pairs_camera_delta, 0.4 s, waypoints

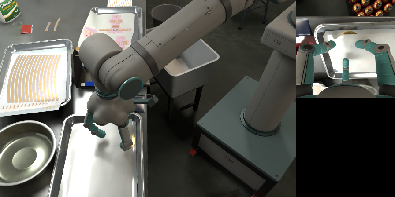R -91 99 747, 1 65 76, -49 67 -56, 64, tips 0 -42 179, 36 21 179, -36 21 179. Camera 1428, 0 -65 -76

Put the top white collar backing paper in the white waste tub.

position x=+0 y=+9 z=+11 rotation rx=+0.0 ry=+0.0 rz=+0.0 grip=+1 thumb thumb_x=+0 thumb_y=+0 thumb_z=+0 index index_x=+0 index_y=+0 index_z=+0 middle middle_x=+0 middle_y=+0 middle_z=+0
